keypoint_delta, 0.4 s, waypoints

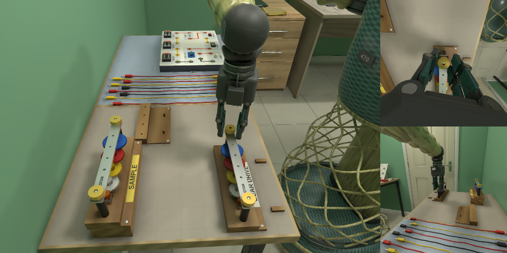R 101 395 465, 0 100 -1, 98 0 -21, 31. Camera 499, 0 65 76, 100 -1 0

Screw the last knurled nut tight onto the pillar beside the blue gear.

R500500500517499511481500491
